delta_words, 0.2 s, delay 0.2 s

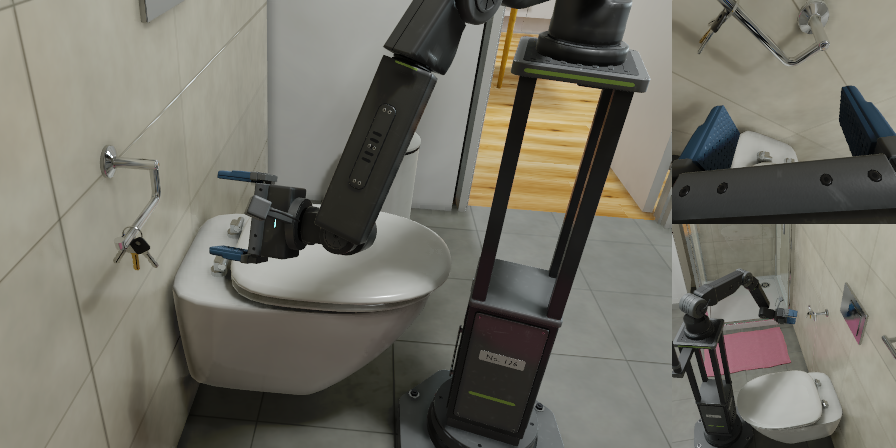R -129 411 710, -93 10 34, 7 -89 46, 94. Camera 668, 3 51 86, 100 -5 0

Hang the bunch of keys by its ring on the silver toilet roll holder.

R right 9 up 2 away 13 tipaway 0
